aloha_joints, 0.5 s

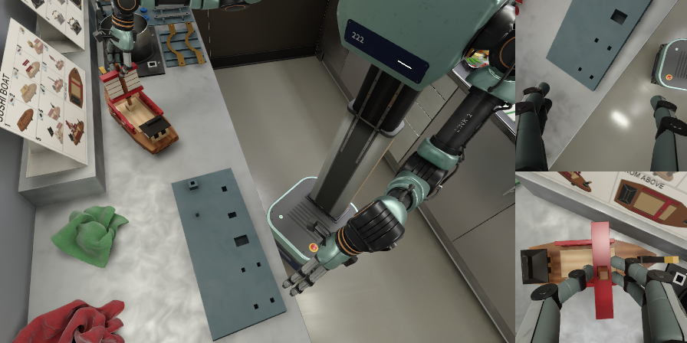R joints 23 55 64 54 -77 69, 539 -647 231, 34 -5 -94, -1 -100 5, 19, tips 0 -17 146, 12 19 147, -12 19 147. L joints 20 3 100 16 -104 10, 558 202 210, 25 -21 -94, -97 -11 -23, 126, tips 0 75 145, 12 -74 147, -12 -74 147. Torso joints 906. Base. Camera 838 241 926, -43 -36 -83, -72 69 8
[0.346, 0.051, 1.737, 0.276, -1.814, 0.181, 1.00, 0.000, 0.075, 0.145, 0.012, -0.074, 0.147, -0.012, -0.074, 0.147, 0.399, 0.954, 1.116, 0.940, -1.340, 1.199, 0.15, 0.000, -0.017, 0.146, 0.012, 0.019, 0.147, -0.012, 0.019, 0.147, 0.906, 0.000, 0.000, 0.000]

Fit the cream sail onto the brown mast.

[0.345, 0.053, 1.739, 0.278, -1.814, 0.181, 1.00, 0.000, 0.075, 0.145, 0.012, -0.074, 0.147, -0.012, -0.074, 0.147, 0.404, 0.996, 1.179, 0.967, -1.395, 1.242, 0.44, 0.000, -0.040, 0.145, 0.012, 0.039, 0.146, -0.012, 0.039, 0.147, 0.906, 0.000, 0.000, 0.000]
